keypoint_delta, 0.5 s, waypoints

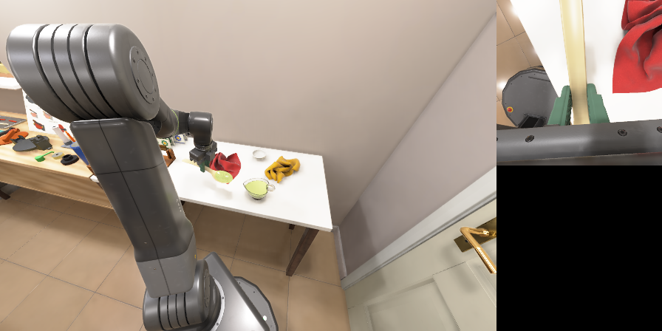R -190 494 534, -15 99 8, 53 1 85, 19. Base. Head -42 42. Camera 643, 0 67 74, 100 0 0

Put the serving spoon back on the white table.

R497577510511500504481499478 B500500500
